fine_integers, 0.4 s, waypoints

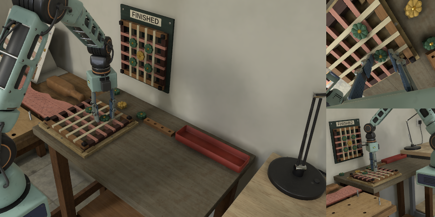R 492 119 52, 0 -1 -100, 92 -39 0, 48. Base. Camera -151 -636 725, 67 50 -55, 62 -78 5
49201,11881,5184,26165,17290,-47,4768,0,0,0

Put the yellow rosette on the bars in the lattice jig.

49632,12039,6781,26167,17290,-31,4771,16,22,0
